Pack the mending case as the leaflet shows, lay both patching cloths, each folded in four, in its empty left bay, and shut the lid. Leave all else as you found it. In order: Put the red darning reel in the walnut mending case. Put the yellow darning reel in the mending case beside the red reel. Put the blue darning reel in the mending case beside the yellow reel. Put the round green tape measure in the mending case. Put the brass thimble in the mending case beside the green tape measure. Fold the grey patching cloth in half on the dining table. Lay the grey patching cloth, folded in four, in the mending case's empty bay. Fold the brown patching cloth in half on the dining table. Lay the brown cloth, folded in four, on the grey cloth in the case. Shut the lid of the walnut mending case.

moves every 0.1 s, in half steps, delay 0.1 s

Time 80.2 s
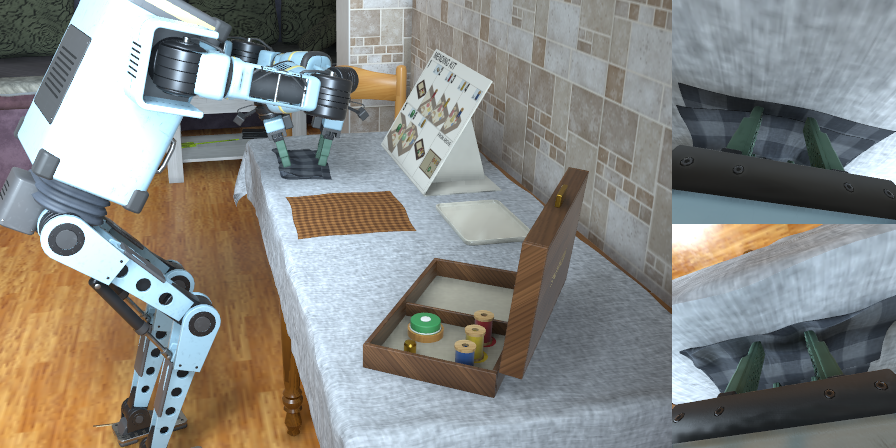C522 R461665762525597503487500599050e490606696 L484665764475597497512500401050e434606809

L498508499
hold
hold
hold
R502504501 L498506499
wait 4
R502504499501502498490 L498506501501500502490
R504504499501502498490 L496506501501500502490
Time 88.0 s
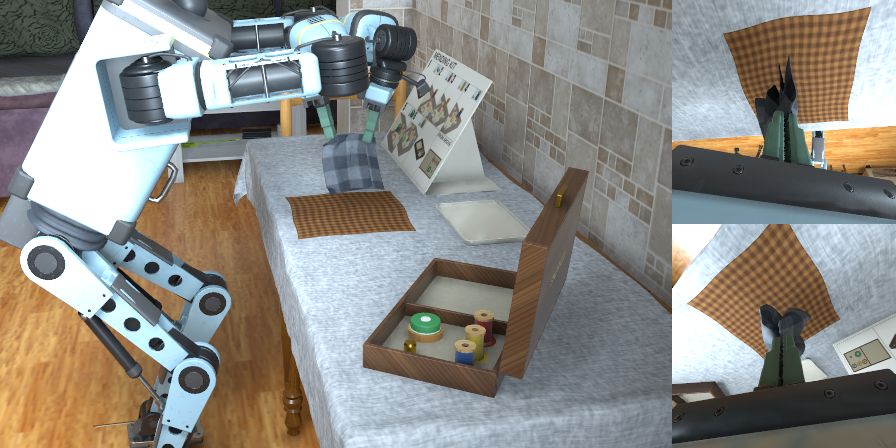C522 R492626681525597493525500597001e496573609 L511626675474596507476500403003e484578736

B501461458
B501462459
B501462459
B501463459
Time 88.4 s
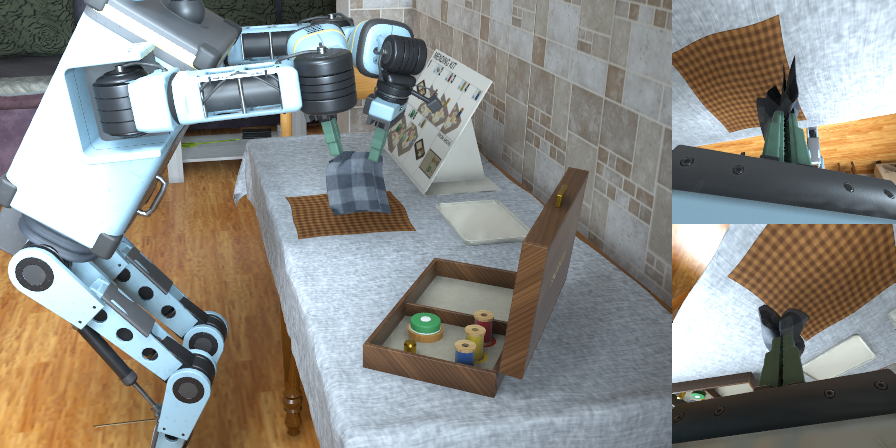C522 R494626650524597490537500593001e489573578 L513626641475596510464500407003e494578706

B502464460
B502465462
B501467464
B501469466
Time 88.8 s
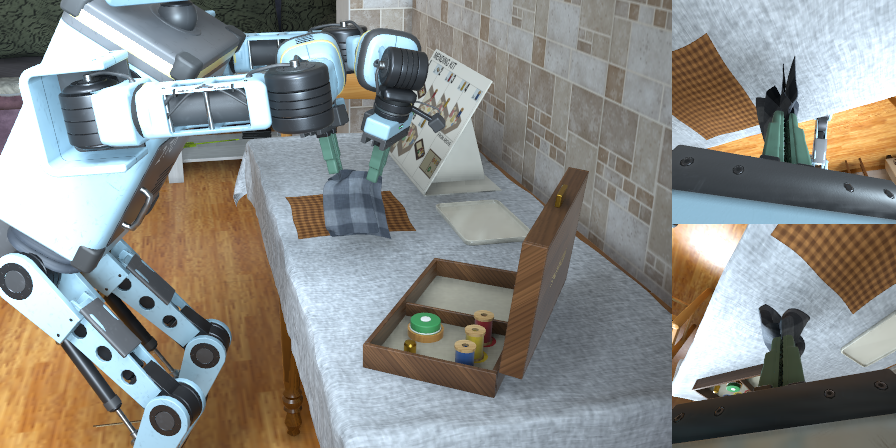C522 R494626621522597487548500588001e480573551 L511626610477596513453500412003e500577677

B501471468
B501473471
B501475473
B501478475
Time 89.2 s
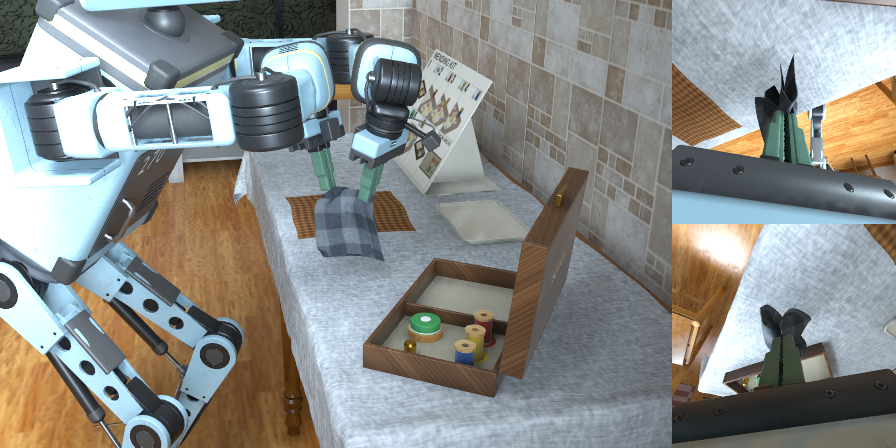C522 R490626598521597485557500582001e469573529 L506626586478596515444500417003e502577653

B501481479
B501483482
B501486485
B501489488
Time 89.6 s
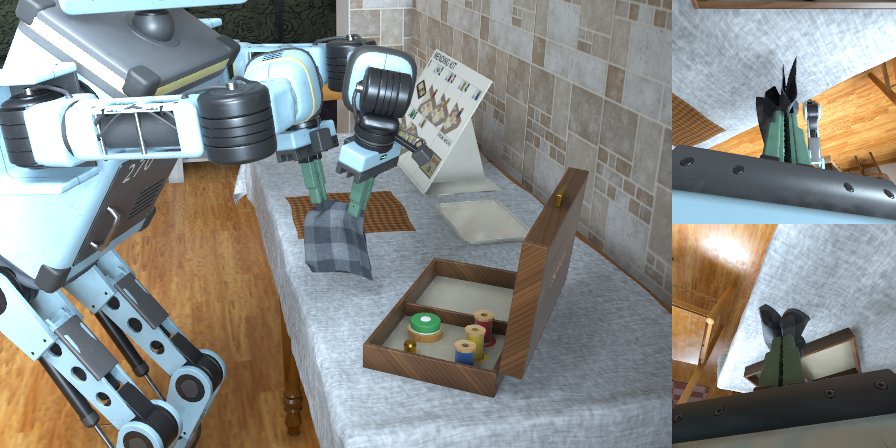C522 R486626583520597484562500578001e461573515 L501626569479596516439500421003e502577636

B501492491
B500495494
hold
hold
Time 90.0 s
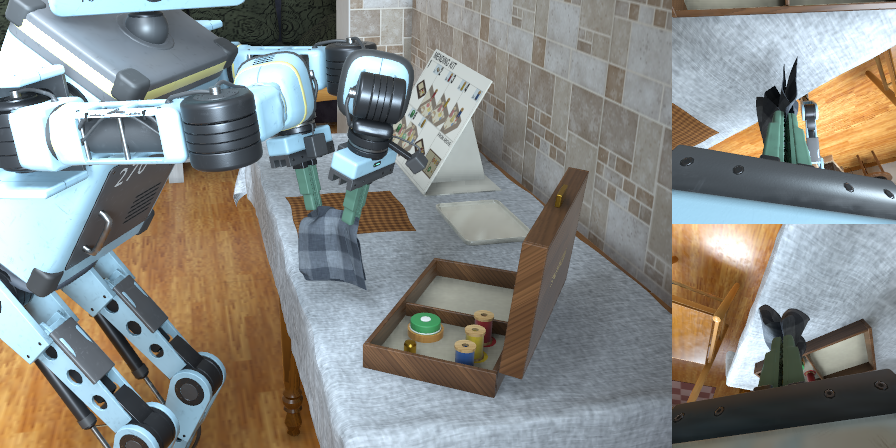C522 R484626576519597483564500576001e457573510 L499626562480596517436500423003e502578629

hold
hold
hold
hold
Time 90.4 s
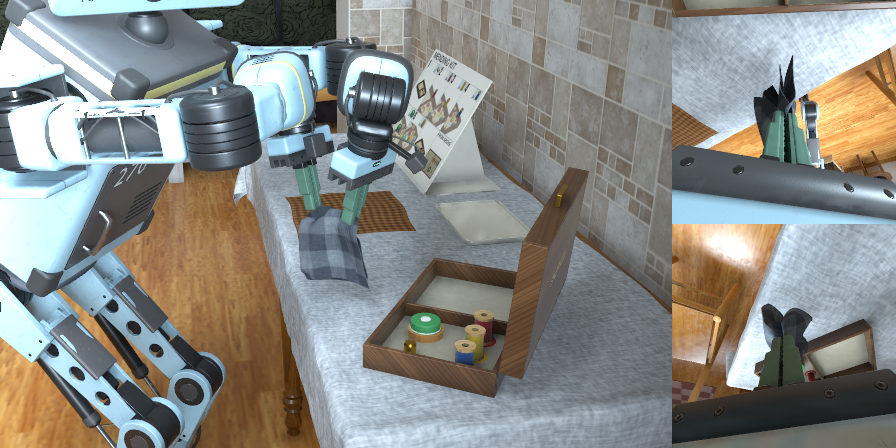C522 R484626576519597483564500576001e457573510 L499626562480596517436500423003e502578630

hold
hold
hold
hold
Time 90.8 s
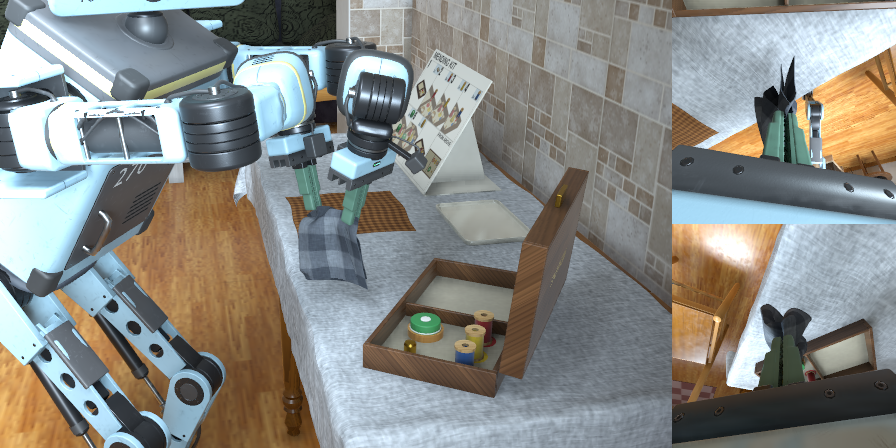C522 R484626576519597483564500576001e457573510 L499626562480596517436500423003e502578629

hold
hold
hold
hold
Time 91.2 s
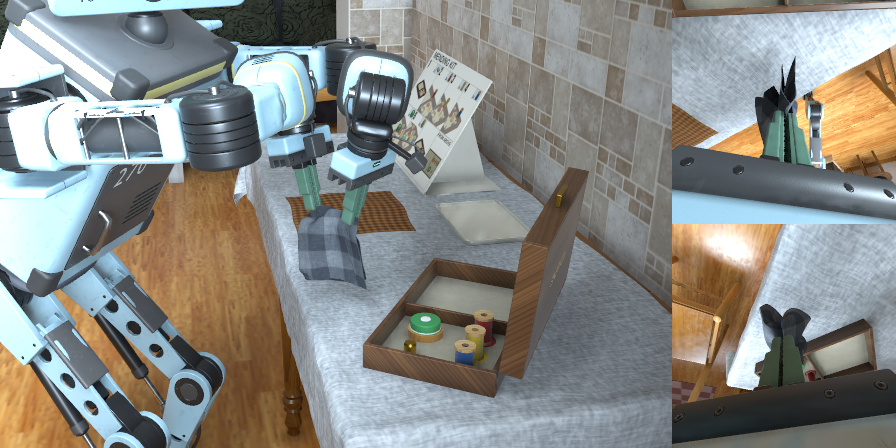C522 R484626576519597483564500576001e457573510 L499626562480596517436500423003e502578629

hold
R512500493498488499500 L518500501498490499500
R526502489496476499500 L537498501494478498500
R536502485494470498500 L548498501492472500500
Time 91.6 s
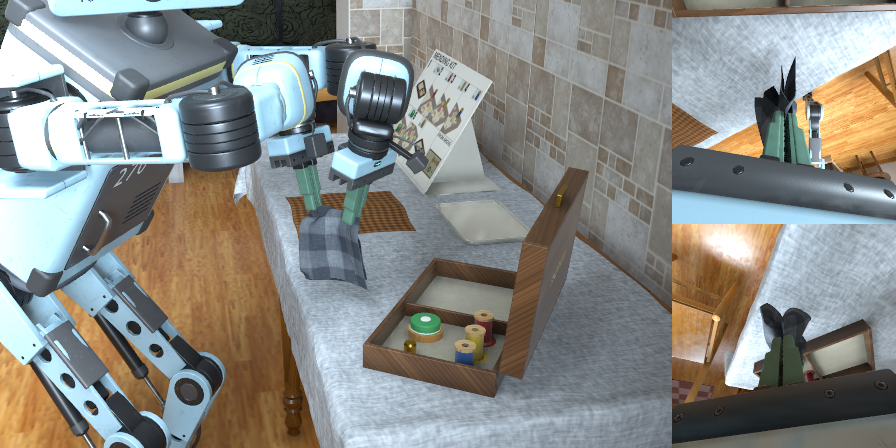C522 R485626576520597483562501579001e457573509 L500626562480597516439500421003e502578630

R539502482492468498500 L554498501492470498500
R541502481492468498500 L554498501492468498500
R539502482492468498500 L552498501492466498500
R541502481492468498500 L551498503492466498500
